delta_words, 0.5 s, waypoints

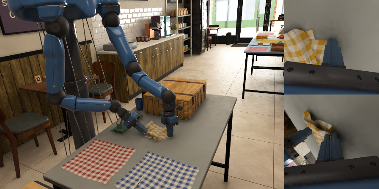R -33 630 1105, 72 67 -19, -59 73 34, 3. L 109 638 1064, 1 100 -1, 47 -1 -88, 0. Base. Camera 1451, -3 34 94, 100 7 0

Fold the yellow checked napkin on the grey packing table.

R right 0 open 2 L right 5 down 1 away 16 ccw 7 B500500500
